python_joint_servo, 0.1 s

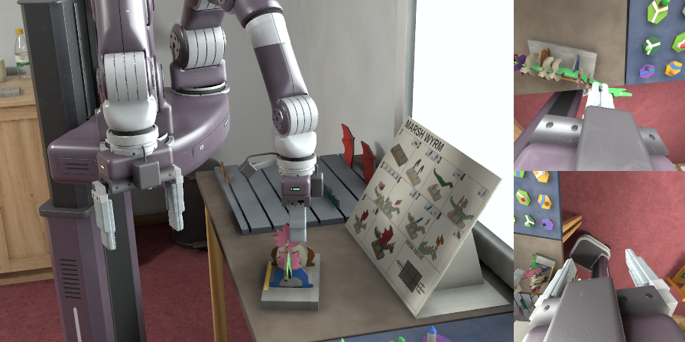R joints 67 15 0 138 0 27 -23, 166 -440 288, 0 0 -100, -71 -71 0, 94. L joints -51 35 40 69 0 36 58, 339 -154 157, 0 0 -100, 13 -99 0, 5. Torso joints 763. Base. Camera 553 -1306 719, -23 91 -35, 97 23 -4
right.servo_j([1.173, 0.265, 0.000, 2.407, 0.004, 0.465, -0.394])
right.gripper.move(0.094)
left.servo_j([-0.887, 0.605, 0.702, 1.206, -0.002, 0.623, 1.020])
left.gripper.move(0.005)
torso.move(0.763)
base.move(0.000, 0.000, 0.000)

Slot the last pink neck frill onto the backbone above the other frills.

right.servo_j([1.174, 0.266, 0.000, 2.406, 0.004, 0.466, -0.394])
left.servo_j([-0.888, 0.608, 0.709, 1.207, -0.009, 0.607, 1.027])
left.gripper.move(0.000)
